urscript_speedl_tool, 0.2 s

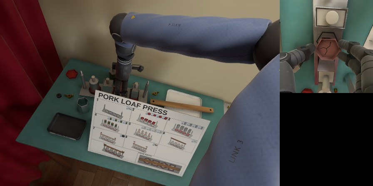R 6 704 499, 0 100 0, -9 0 -100, 51, tips 0 -37 176, 15 36 178, -15 38 178. Base. Camera 1608, 11 83 55, 99 -13 0

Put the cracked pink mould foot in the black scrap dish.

speedl(in_tool([-0.053, 0.012, -0.218, 0.01, -0.02, -0.22]), a=5)
rq_move(195)
set_thumb([0.000, 0.000, 0.000])
set_index([0.000, 0.000, 0.000])
set_middle([0.000, 0.000, 0.000])
set_base([0.000, 0.000, 0.00])
